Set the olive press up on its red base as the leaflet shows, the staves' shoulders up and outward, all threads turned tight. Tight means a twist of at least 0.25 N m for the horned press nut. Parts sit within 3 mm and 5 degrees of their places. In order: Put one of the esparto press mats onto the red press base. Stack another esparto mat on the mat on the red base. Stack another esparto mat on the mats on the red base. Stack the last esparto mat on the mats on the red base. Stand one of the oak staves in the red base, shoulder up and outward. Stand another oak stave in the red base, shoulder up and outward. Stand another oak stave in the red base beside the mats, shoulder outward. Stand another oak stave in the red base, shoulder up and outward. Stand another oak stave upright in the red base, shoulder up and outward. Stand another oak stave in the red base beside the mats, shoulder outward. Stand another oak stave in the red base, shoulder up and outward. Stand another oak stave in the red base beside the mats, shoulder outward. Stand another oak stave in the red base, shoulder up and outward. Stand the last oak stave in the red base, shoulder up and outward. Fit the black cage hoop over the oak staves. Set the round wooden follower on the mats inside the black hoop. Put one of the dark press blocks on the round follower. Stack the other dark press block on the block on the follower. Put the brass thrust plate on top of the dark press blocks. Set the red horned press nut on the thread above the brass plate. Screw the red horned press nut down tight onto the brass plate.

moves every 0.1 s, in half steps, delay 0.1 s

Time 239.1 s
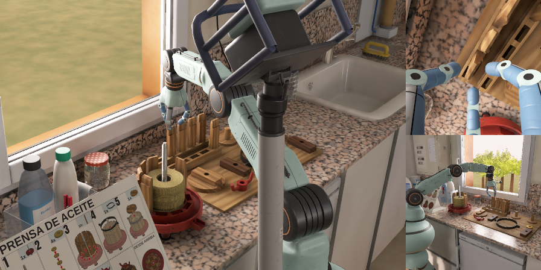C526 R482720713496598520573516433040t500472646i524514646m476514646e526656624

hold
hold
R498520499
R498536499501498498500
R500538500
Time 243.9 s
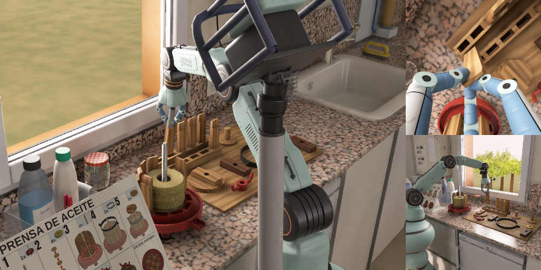C526 R482713696495598517590511459007t500486644i495505640m486502644e529638612

R500498470498462496500t499526483
R501500476498462496500t499526483m533487474
R499498477498464496500t499526483
R499498477498464496500t499526483
R500498480498464496500t499526483
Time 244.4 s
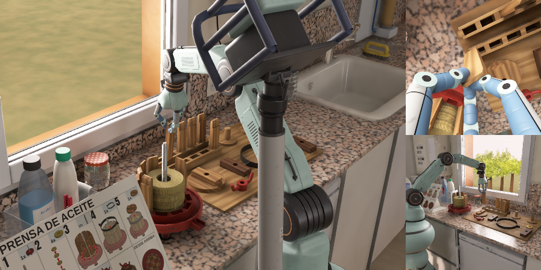C526 R482713688494599514599507492007t500486644i494505640m486502644e530633607

R500498480497462498500t499526483
R500498480497462498500t499526483
R501498481500464497500t499526483
R500498483500462497500t499526483
R500496483498462499500t499526483
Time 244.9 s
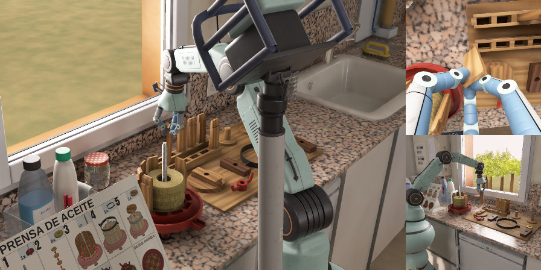C526 R482712683493599510596504527007t500486644i494505640m486502644e531631604

R499498482498462499500t499526483
R499498482500462497500t499526483
R500496480500464497500t499526483
R500496480498464499500t499526483
R500496480500462500500t499526483
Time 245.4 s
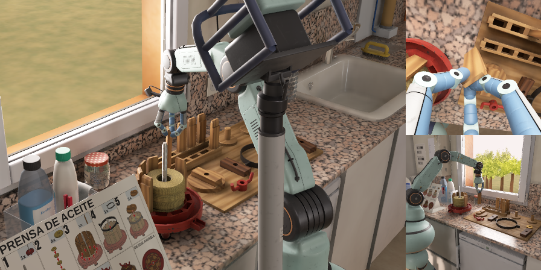C526 R482712678492599507581503559007t500486644i494505640m486502644e532628602

R500496480500462500500t499526483
R499494477500462500500t499526483
R501494476500462500500t499526483
R500496473498462499500t499526483
R499494472500464500500t499526483
